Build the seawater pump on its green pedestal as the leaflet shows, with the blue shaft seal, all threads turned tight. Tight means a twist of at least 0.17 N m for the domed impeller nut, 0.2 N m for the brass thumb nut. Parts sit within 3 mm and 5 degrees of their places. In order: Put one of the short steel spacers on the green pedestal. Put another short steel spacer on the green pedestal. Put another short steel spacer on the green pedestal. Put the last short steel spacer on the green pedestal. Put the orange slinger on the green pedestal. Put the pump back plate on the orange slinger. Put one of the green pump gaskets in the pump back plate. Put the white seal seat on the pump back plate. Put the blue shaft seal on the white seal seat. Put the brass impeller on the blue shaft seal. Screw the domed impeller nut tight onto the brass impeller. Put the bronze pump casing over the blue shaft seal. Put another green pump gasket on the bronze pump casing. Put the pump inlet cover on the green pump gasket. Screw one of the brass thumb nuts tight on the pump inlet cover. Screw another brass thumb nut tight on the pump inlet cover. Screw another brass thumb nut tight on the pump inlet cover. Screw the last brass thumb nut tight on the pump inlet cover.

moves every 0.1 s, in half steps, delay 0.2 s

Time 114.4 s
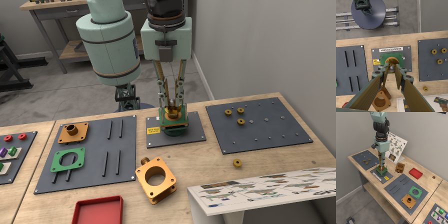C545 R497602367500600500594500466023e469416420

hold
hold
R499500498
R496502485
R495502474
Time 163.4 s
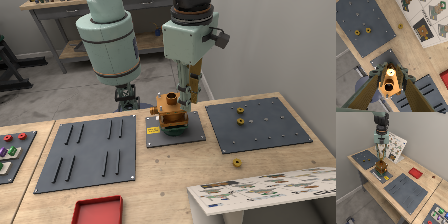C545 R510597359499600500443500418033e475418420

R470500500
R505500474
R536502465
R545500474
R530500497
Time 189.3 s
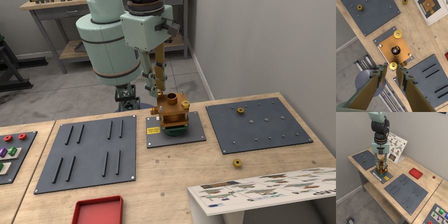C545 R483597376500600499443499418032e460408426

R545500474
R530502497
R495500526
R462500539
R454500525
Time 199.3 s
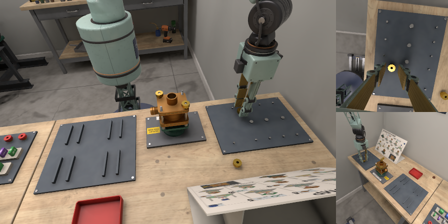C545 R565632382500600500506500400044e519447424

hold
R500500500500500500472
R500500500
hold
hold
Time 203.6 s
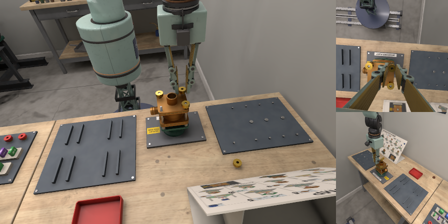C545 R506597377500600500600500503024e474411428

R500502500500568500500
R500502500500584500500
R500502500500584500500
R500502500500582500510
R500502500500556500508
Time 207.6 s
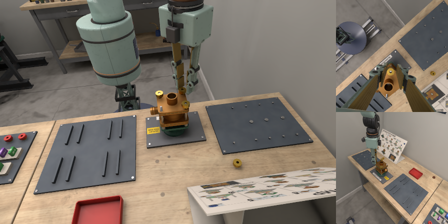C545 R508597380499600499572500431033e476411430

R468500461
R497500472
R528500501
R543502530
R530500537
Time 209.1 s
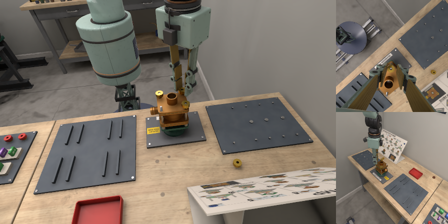C545 R509597379499600500572500431032e476411429

R456498468
R468500461
R497500472
R528500501
R543500530
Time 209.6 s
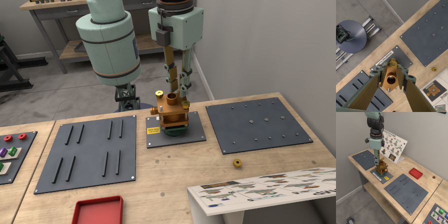C545 R504597374501600500572500431032e472412426

R530500537
R506500528
R472500499
R457498470
R468500461
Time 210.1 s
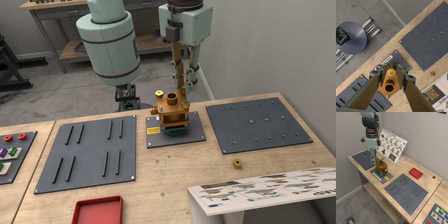C545 R506597378500600499573499431033e475411430

R497500472
R528500501
R543502530
R530500537
R503500528
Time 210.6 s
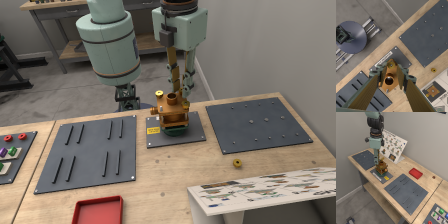C545 R507597377500600501572501431033e474412428

R473500498
R457500470
R471500462
R497500472
R527500502
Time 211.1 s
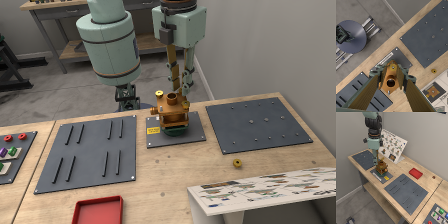C545 R503597375501600500572499431032e472411427

R541500532
R530500537
R506500528
R473500498
R457498470
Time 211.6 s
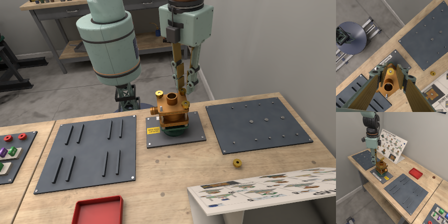C545 R509597380499600499572500431032e476411430

R468500461
R496500471
R511500484
hold
hold
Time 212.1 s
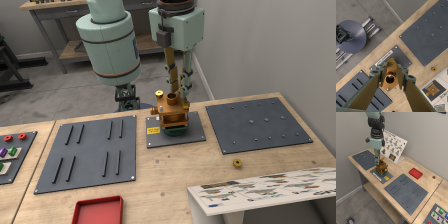C545 R504597373500600501572501431033e472412426

R524500519
R540500537
R528498541
R498500524
R468500491
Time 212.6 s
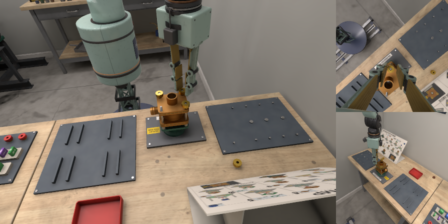C545 R509597380499600499572500431032e476411430

R459500466
R474500462
R502500476
R533500508
R541502532
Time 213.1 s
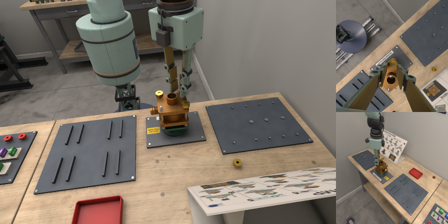C545 R504597374501600500572500431032e472412426

R521500524
R491500502
R481500492500500497481
hold
hold
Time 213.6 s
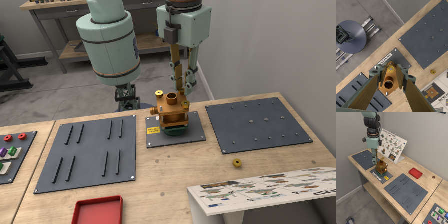C545 R506597377500600500572500431032e474411428

hold
hold
hold
R500500500500520500500
R500502500500552500500
R500504500500576500500
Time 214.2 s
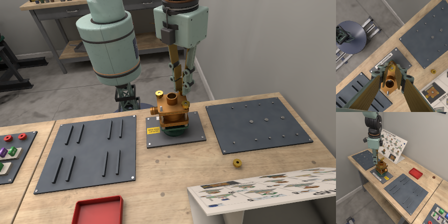C545 R506597377500600500572499430024e474411428

R500504500500586500500
R500506500500586500500
R500506500502586499500
R500504500502586499500
R499504498500588500500
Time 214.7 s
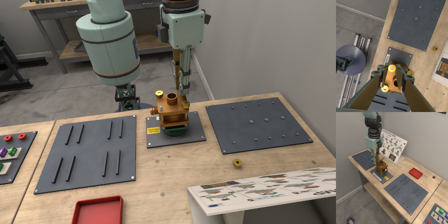C545 R506598377500600500505500400026e474411428

R500504500500586500500
R500502500500586500500
R500502500501584502500
R500502500500562500500
R500502500500528500500
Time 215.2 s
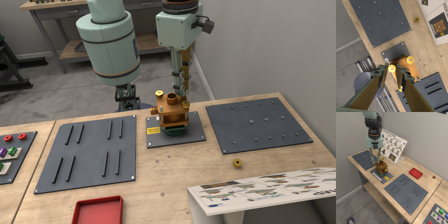C545 R506598377500600500434500425026e474412428

hold
hold
R500502500500532500500
R500502500500566500500
R500500500500584500500
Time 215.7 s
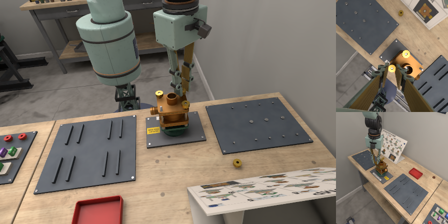C545 R506598377500600500424500435024e474412428

R500500500502586499500
R499500498502586499505
R499500498500564500500
R500500500500530500500
R501500502500508500500
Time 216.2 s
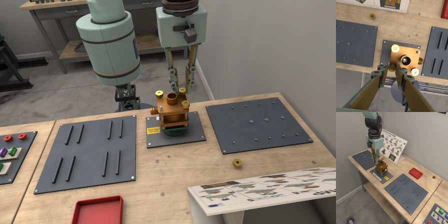C545 R506598377500600500400500502030e474412428

R500500500
R500484500
R500460500
R505450494500492500500
R514460482500480500512
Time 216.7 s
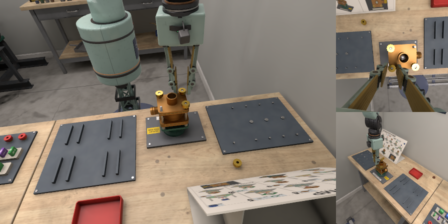C545 R506594377500600500400500510032e473410430

R532484459501470502500
R551500434501464502500
R565514416501466502500
R570524410500468500500
R571532412499472498500
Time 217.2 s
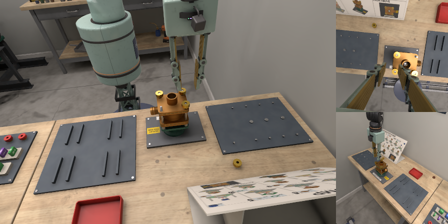C545 R514590367500600500401500487044e476414426

R571538412498474497500
R568544414495474496500
R566550415495474496500
R563562420495474496500
R561572424496474495500
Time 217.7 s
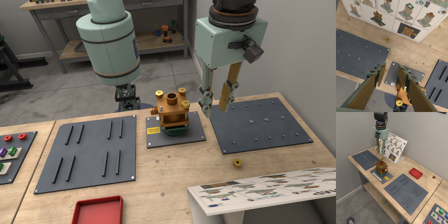C545 R532598344499600502407499463044e488433411

R551582434495472496500
R542594446495470496500
R528592464495474496500
R514578482495482496500
R505546494
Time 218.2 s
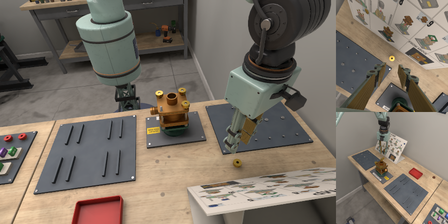C545 R545619327498600502419500441044e498457398

R500520500
R500504500
hold
hold
hold
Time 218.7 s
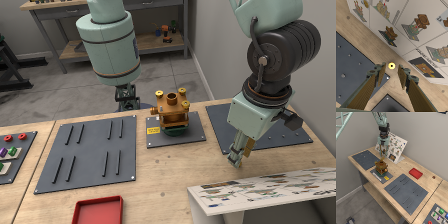C545 R546627326500600500423500437044e499460396

R500516500
R500532500500498500500
R500534500
R500524500
R500514500
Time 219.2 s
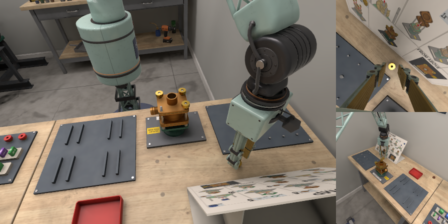C545 R546631326500600500423500436044e500463395

R500512500
R500506500
hold
hold
R500498500500500500472
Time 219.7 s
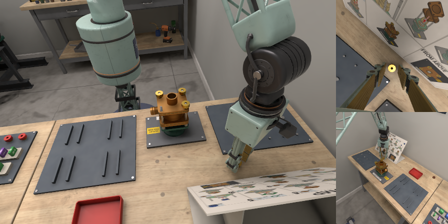C545 R546635326500600500423500436044e501465394

hold
R500500500
hold
hold
hold
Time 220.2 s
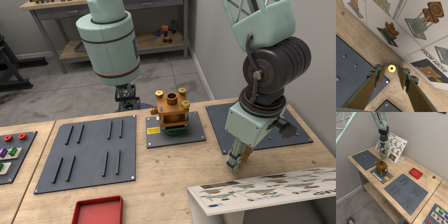C545 R546635326500600500423500436031e501465394

hold
hold
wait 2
R498470501500488500500
R495436504500474500500
R484406509500452500500
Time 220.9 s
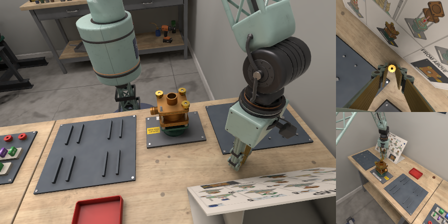C545 R546633326500600500425500434025e500464395

R470402517501434502500
R454406525503424500500
R440412533504424502500
R429424538504424502500
R421432544502424503500
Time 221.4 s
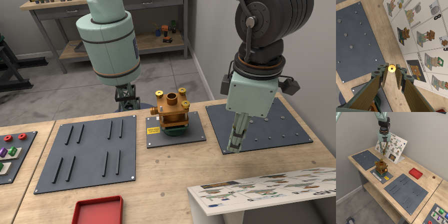C545 R537609331501600498473499404025e490443404

R412438549502424503500
R407448550504424505500
R407458552504422505500
R406464551504422505500
R408472551504424505500
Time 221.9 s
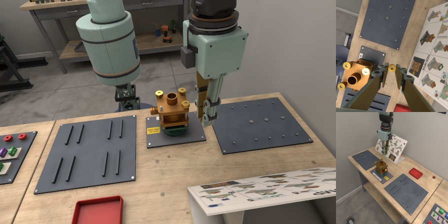C545 R515594343502600498541498409025e475423414

R413480548504424505500
R422490543504424505500
R430494537502424503500
R444500529502424503500
R458508524502426503500
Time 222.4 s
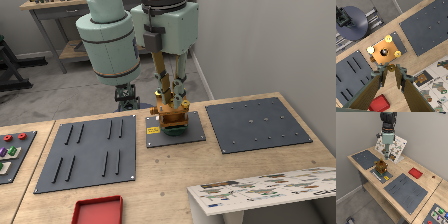C545 R494589354502600499590498456025e462412422

R475516514501438504500
R488520507500454503500
R497512502501476502500
hold
R500500500
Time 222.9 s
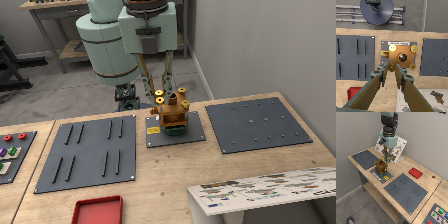C545 R488592358500600500600500503025e460411421

hold
R500502500
R500504500
R500508500
R500512500
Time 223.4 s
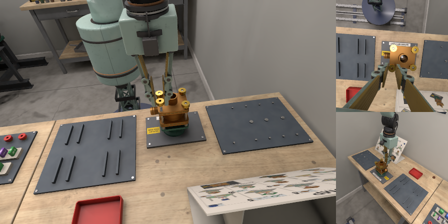C545 R488593358500600500600500503025e460412421

R500512500
R500510500
R500510500
R500510500
R500512500
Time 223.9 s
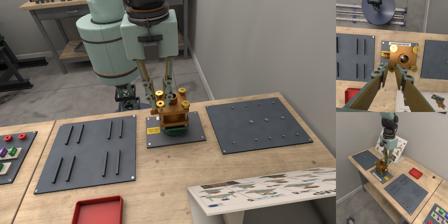C545 R488595358500600500600500503025e461413419

R500508500
hold
hold
R500502500500534500500
R500502500500568500500
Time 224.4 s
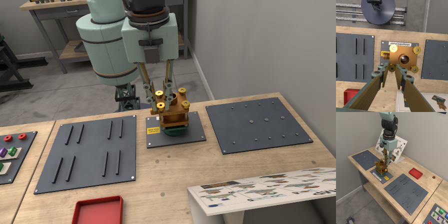C545 R488597358500600500600500501024e461414418

R500502500500582500500
R500502500500584500500
R500502500500582500510
R500502500500558500508
hold
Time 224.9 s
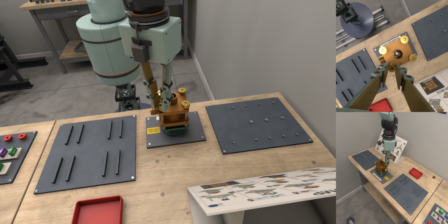C545 R488597358500600500575500434024e461414418

R500502500500504500500
R499500498
R494500489
R490500477
R507500492
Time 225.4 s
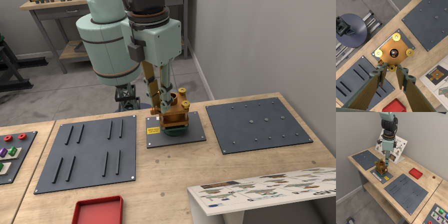C545 R487597356500600500572500431032e461414417

R531500524
R529500538
R504500529
R472500499
R459498468
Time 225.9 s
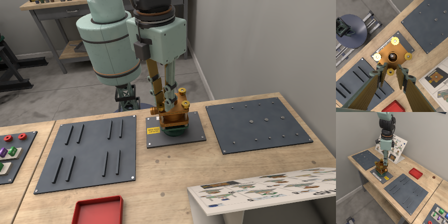C545 R490597361500600500572500431032e463414420

R470500463
R495500474
R527500502
R543500530
R529498538
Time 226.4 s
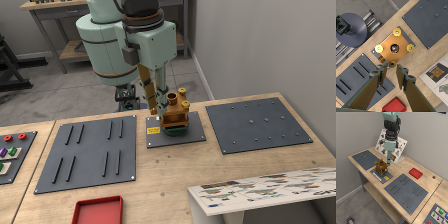C545 R487597355501600501572500431033e461415416

R503498528
R473500498
R459500468
R470500463
R495500474
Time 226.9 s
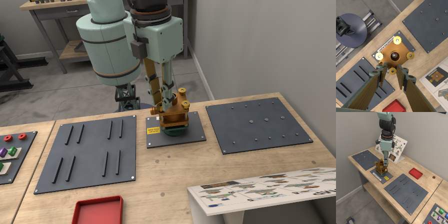C545 R485597357500600500572499431033e461414418

R527500502
R543502530
R530500537
R503500528
R472500499
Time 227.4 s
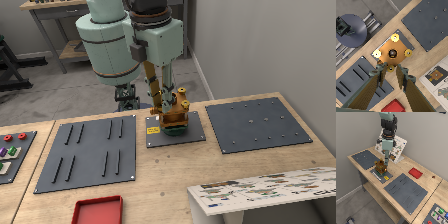C545 R491597360499600500572500431032e463414419

R457500470
R470500460
R496498471
R527500502
R543502530
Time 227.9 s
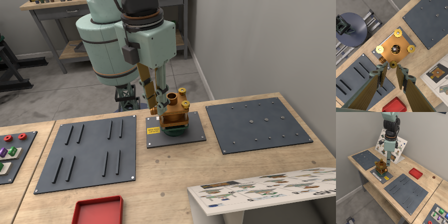C545 R486597355501600500572500431033e459415416

R530500540
R504500529
R473500498
R458500467
R468500461
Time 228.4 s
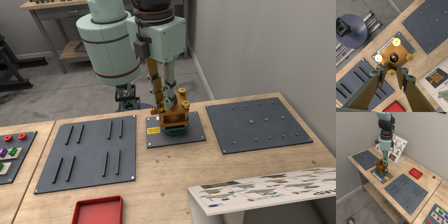C545 R489597360500600499572499431033e462413419

R495500474
R527500502
R543500530
R532500539
R504500529
